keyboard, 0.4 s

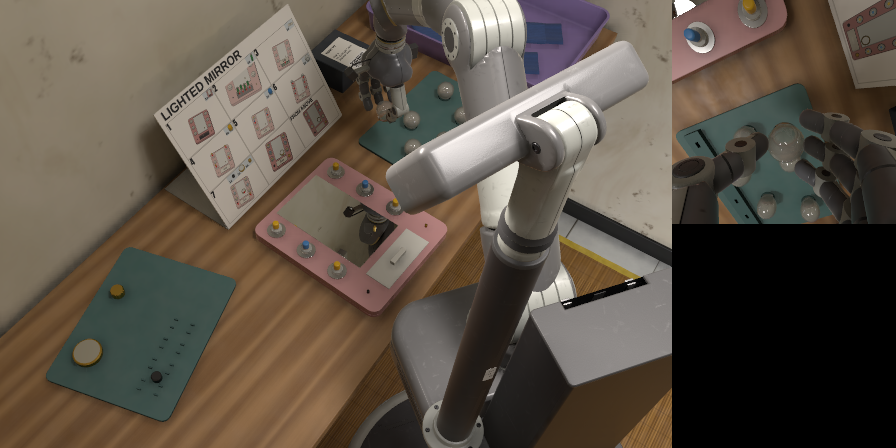R 106 1143 1141, 0 100 1, -43 -1 90, 36, tips 0 -28 175, 30 24 177, 0 31 178, -30 24 177. Base. Camera 1270, 0 81 58, 100 0 0

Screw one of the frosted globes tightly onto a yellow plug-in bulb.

> a24 r5 s23 q36 x14
